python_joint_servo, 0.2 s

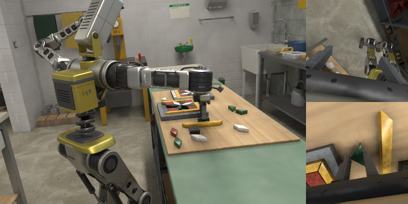R joints 84 80 -92 112 -94 83 80, 372 -376 901, 0 0 -100, -74 -68 0, 29. L joints 169 73 -128 115 -55 115 -137, 281 339 1179, 0 0 -100, 0 -100 0, 110. Torso joints 400. Base. Camera -665 -974 1368, 71 63 -31, 64 -76 -8
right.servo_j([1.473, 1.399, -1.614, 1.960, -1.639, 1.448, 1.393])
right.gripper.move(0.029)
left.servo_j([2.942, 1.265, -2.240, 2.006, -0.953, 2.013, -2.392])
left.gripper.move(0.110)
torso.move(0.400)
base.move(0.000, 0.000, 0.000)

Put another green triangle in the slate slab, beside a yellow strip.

right.servo_j([1.481, 1.401, -1.606, 1.963, -1.632, 1.463, 1.393])
right.gripper.move(0.020)
